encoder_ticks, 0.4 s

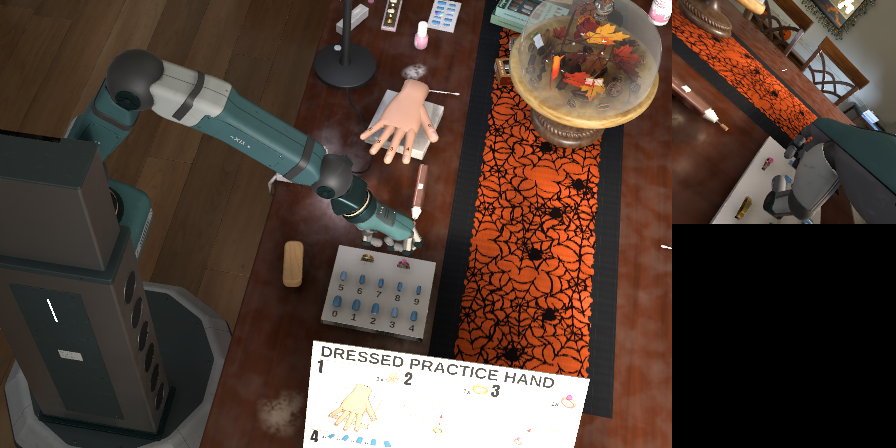R joints 92 22 101 21 1, 50 -594 71, 1 0 -100, -6 -100 0, 17, tips 17 24 106, 17 69 107, 6 43 75. Torso joints 411. Base. Camera -1002 -633 1615, 58 8 -81, 17 -99 2
3100,2293,3194,2282,2058,17,17,24,106,17,69,107,6,43,75,411,0,0,2048

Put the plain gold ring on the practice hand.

3098,2275,3284,2209,2049,18,17,24,106,17,69,107,6,43,75,411,0,0,2048
